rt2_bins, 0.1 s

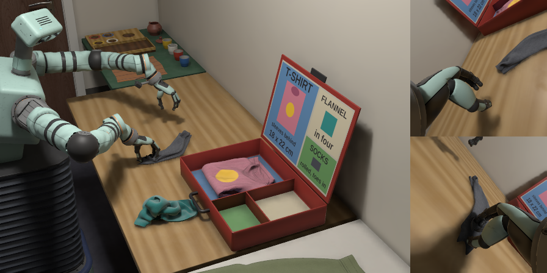R 469 -274 795, 8 0 -100, 100 5 8, 34, tips 12 16 104, 18 63 106, 4 64 105. L 627 -65 871, 0 0 -100, -85 53 0, 35, tips 13 -16 105, 18 -63 105, 4 -63 105. Base. Camera 43 -1921 1882, 32 80 -51, 92 -38 -2

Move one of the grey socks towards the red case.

0 129 128 128 128 128 128 177 128 130 128 128 126 128 128 128 128 128 128 128 128 128 128 145 128 128 128 128 128 128 128 128 128 128 128 128
